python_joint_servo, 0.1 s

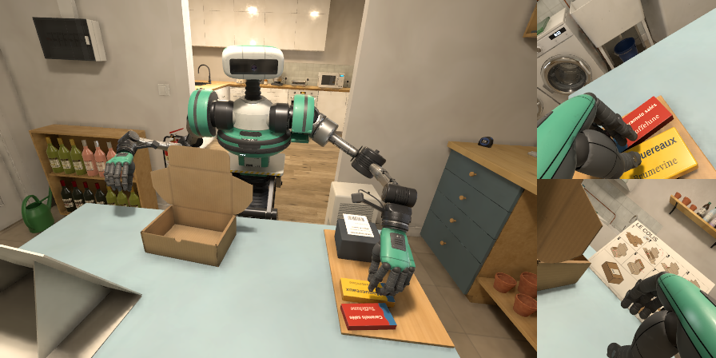R joints -32 23 57 133 92 -59 -42, 352 -402 922, 47 16 -87, 82 29 50, 47, tips 15 16 124, 21 78 125, 4 78 126, -13 78 122, -28 81 109. L joints 47 57 -29 81 67 -59 10, 617 389 869, 3 -19 -98, -100 1 -4, 14, tips 14 -31 126, 21 -60 128, 4 -61 127, -14 -64 124, -30 -64 112. Torso joints 220. Base. Camera 1077 159 1341, -90 -7 -43, -10 99 4
right.servo_j([-0.565, 0.393, 0.989, 2.325, 1.603, -1.035, -0.731])
right.gripper.move(0.047)
right.move_thumb(0.015, 0.016, 0.124)
right.move_index(0.021, 0.078, 0.125)
right.move_middle(0.004, 0.078, 0.126)
right.move_ring(-0.013, 0.078, 0.122)
right.move_little(-0.028, 0.081, 0.109)
left.servo_j([0.814, 0.997, -0.500, 1.421, 1.172, -1.024, 0.166])
left.gripper.move(0.014)
left.move_thumb(0.014, -0.031, 0.126)
left.move_index(0.021, -0.060, 0.128)
left.move_middle(0.004, -0.061, 0.127)
left.move_ring(-0.014, -0.064, 0.124)
left.move_little(-0.030, -0.064, 0.112)
torso.move(0.220)
base.move(0.000, 0.000, 0.000)

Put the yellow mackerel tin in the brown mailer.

right.move_ring(-0.013, 0.078, 0.121)
right.move_little(-0.028, 0.080, 0.109)
left.servo_j([0.806, 1.005, -0.496, 1.419, 1.169, -1.018, 0.177])
left.gripper.move(0.072)
left.move_thumb(0.015, -0.002, 0.124)
left.move_index(0.021, -0.091, 0.126)
left.move_middle(0.004, -0.090, 0.125)
left.move_ring(-0.013, -0.089, 0.122)
left.move_little(-0.028, -0.091, 0.109)
